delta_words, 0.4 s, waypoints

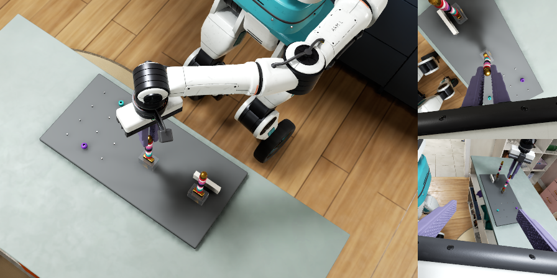R -135 957 955, 43 57 -70, -81 -10 -58, 128. L -10 1167 501, 0 100 0, -86 0 -51, 15. Camera 1344, 10 91 39, 99 -11 0

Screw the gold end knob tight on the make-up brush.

R right 0 L right 0 cw 49 close 15
